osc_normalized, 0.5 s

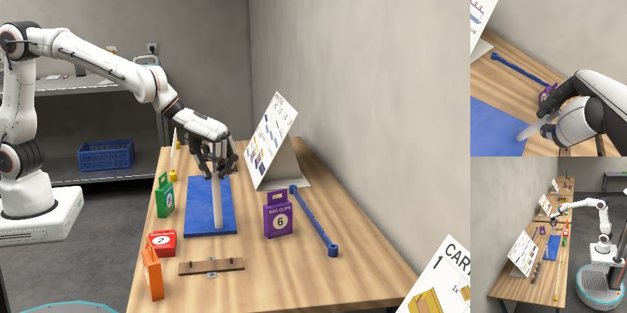R 643 -224 183, 4 1 -100, 99 -13 4, 10, tips 16 52 177, 38 78 178, 15 89 178, -14 59 88, -30 58 80. Base. Camera 607 -1439 616, 8 95 -31, 99 -10 -5

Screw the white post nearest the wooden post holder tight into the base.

[0.000, 0.000, 0.000, 0.000, 0.000, 0.000, 1.00, 0.030, 0.019, -0.013, -0.042, 0.021, -0.011, -0.033, -0.030, 0.001, 0.000, 0.000, 0.000, 0.000, 0.000, 0.000, 0.000, 0.000, 0.000]
